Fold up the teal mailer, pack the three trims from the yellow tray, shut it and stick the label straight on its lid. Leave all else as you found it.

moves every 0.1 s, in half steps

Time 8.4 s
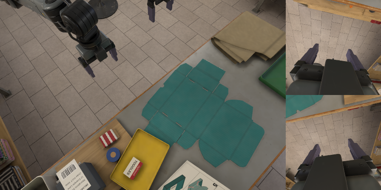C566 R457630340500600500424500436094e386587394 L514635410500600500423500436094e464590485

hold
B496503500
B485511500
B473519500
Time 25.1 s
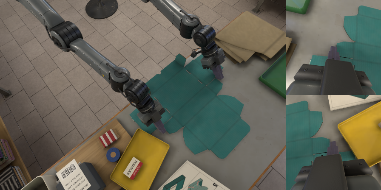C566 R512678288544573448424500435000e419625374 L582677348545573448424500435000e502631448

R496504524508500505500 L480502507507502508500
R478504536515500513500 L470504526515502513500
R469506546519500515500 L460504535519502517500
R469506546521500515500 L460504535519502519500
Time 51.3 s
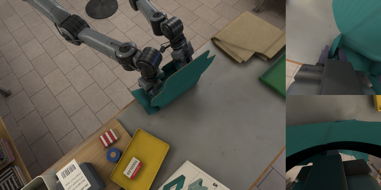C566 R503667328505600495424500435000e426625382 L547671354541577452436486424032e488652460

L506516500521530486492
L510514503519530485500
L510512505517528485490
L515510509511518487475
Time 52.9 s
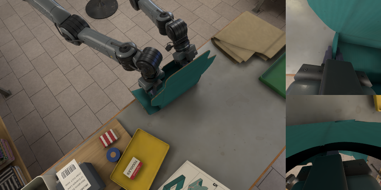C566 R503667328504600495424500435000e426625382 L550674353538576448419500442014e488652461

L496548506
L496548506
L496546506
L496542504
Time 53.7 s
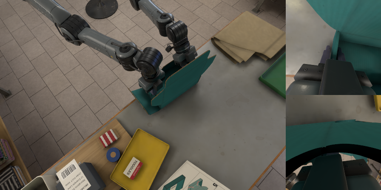C566 R503667328504600495424500435000e426625382 L549676353536578450419501442022e489652461

R490428503500520498500
R492402507497526490500 L496526502494500496497
R489410511495530482540 L496516502
R478434508495530480540 L498514502494498496497
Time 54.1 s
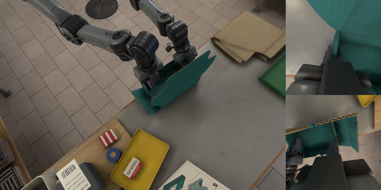C566 R501649329511599492413506451000e426627384 L549676353536578449418500442016e489652460

R470452496493530480540
R458472475492532478540 L496514502494498496497
R445488460494532478540
R439498452494530478540
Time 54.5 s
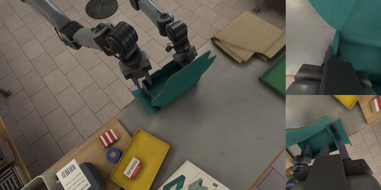C566 R493642325524596483406519472041e420635384 L549676353537578449419500442014e489652461

R438500448492530478531
R438502448492532478500
R438502450492532478500
R443508454492530478500
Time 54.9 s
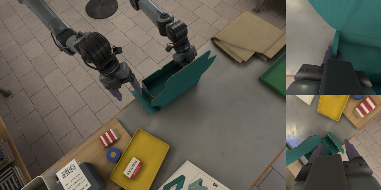C566 R480641313535589471406534493072e410644384 L549676353537578449419500442014e489652461

R453516457492530478500
R468534468492530478500
R484550479492530478500
R499564490492532478500
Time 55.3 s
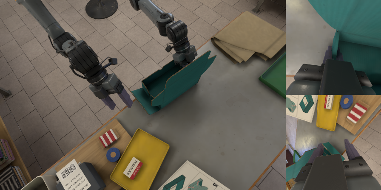C566 R473648305541581458414549511072e402652388 L549676353537578449419500442014e489652461

R508572495492532478500
R510578497492530478500e458534527
R508572497493528480500e463528523
R504546500497518488500e479516514
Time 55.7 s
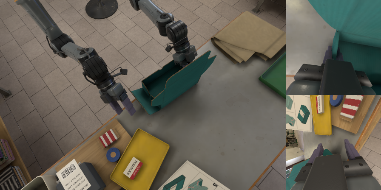C566 R476663304541572444428563527072e393659393 L549676353537578449419500442014e489652461

hold
hold
hold
hold
hold
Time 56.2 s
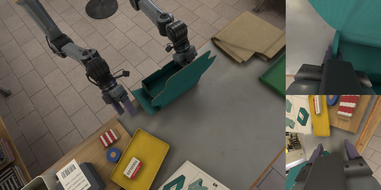C566 R476665304541571443429565529072e393660394 L549676353537578449419500442014e489652461

R534502526 L496516504496500498493
R572502549 L496516504496500498493
R584502558 L498516504496498496493
R580500559
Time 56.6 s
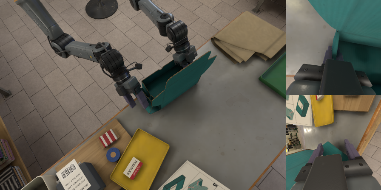C566 R491665313541571443429565529072e397657391 L549676353537578449419501442013e489652460

R568496551
R557490544498498500503
R545490535496492504500
R532494524495486510500
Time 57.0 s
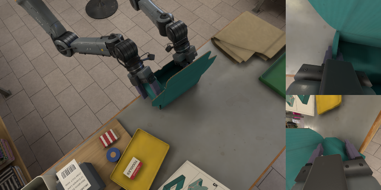C566 R503663321542570442427564525075e403653390 L549676353537578450419501442013e489652460

R521502513489480517500
R515510507485474521494
R510514505486472523500
R508516505488472525488
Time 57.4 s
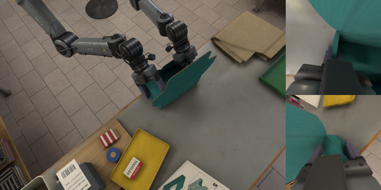C566 R507664323541571443415553504075e404651387 L550676353537578450419501442013e489652460

R506518504490472525500
R504518502490472525481
R506516504490472523500
R508518503490472523490
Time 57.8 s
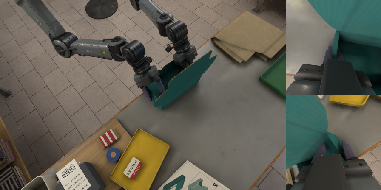C566 R508667322540574445408535481050e405649385 L550676354538578451420501440013e489651461

R506522500490472525491
R508524499492472525490
R504524498492472525500
R502522498492470523490
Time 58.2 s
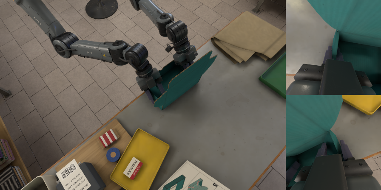C566 R509671321537577448410516459047e406647383 L550676354538578451420501440013e489651461

R498518494492470523500
R495516492490472523500
R499512492489472521490
R495510490489472521490
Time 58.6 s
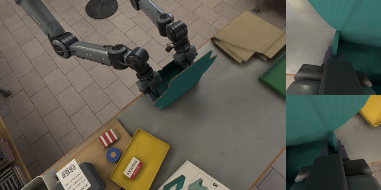C566 R509673319536579451421498439028e406645381 L550676354538578451420501440013e489651460

R493508490491480513490
R491506489494494504490
R491504491498510494490
R489502489501520486490
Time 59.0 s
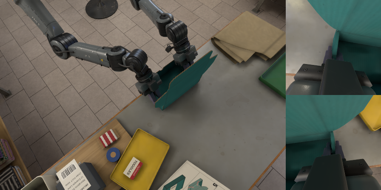C566 R509673318538578450422498438015e405645380 L550676354538578451420501439013e489651460

R491502493501514490492
R491502493498508496493
R493502492496504498493
R493502492498504500493
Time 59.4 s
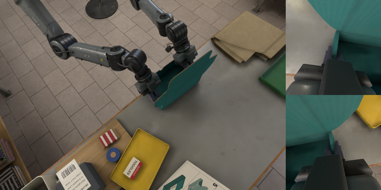C566 R508673318539577449420500440013e404646381 L550676354538578450420501440013e489651461

R493504492498504500494
hold
hold
hold
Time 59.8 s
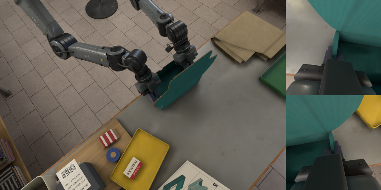C566 R508673318538577449420500440013e404646381 L550676354538578451420501440013e489651460

R494502494
hold
hold
hold
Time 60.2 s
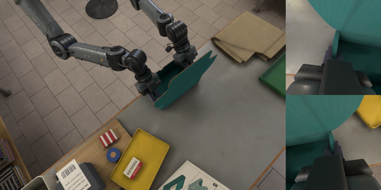C566 R508673318538577449420500440013e404646381 L550676354538578450420501440013e489651460

hold
R496502496498502498508 L492514505496504498508
R501506512498496498500 L495508520496496498500
R506512526498490498500 L497502536496490496517
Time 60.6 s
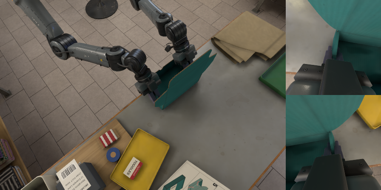C566 R509673319540577450422500438013e404646381 L550676356539578451422501438013e489652462

R506528526500492498500e490508503 L498500530496492498500
R501542514 L499496516
R499548508500498502508 L484472525
R499552508 L467438544498500496540
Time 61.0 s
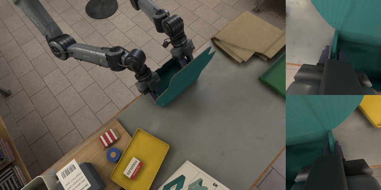C566 R509675320541577451423499436014e403647381 L547671361541577451423500436037e489655466

R499548510 L461420547499504492540
R499544508 L462414535503510486540
R499544508 L467412516505514480535
R499544508498500498510 L470414504504518476500
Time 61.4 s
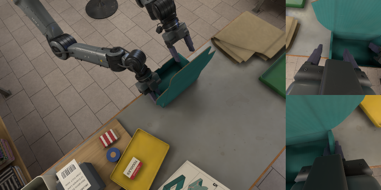C566 R509676321541578452424500435021e404647381 L539652365546572448419511443071e494656472

R499544508498500498505 L475416490504520474500
L477422480504520472500
L478426467504520472500
R498538506 L479428457506520472500
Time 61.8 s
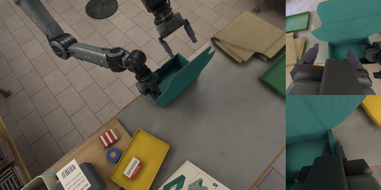C566 R509676321540579453424500435019e404647382 L534635359553563443416531456094e503649469

R498526506 L481430451506520474500
R498516506 L482432449504520474500
R500514504 L488442447504520472500
L500452442504520472500
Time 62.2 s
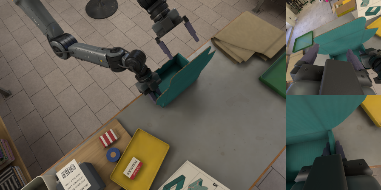C566 R509676321541578453424500435019e404647382 L532620346556554437419550470094e508639460

R498516506 L517472435504520474500
L529490434504518476500
L521500460503512484500
L507502489
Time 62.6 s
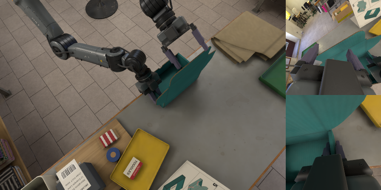C566 R509676321541578452424500435019e404647382 L536617334557547432425563480094e509631454

hold
hold
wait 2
L498504506
L499506508
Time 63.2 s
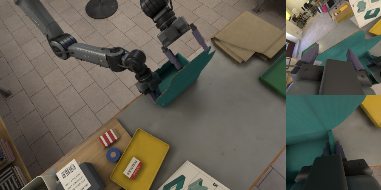C566 R509676321541578452424500435019e404647382 L536617335557547432425562480094e509631454

L499506508
hold
hold
L508522493
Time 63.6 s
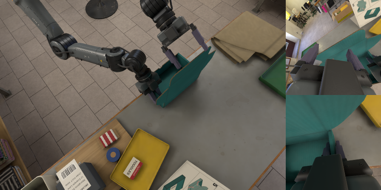C566 R509676321541578452424500435019e404647382 L536618335557547432424562480094e509631454

L513540485498500498500
L507532491487500489500
L498516506477500480500
L493520513472500478500
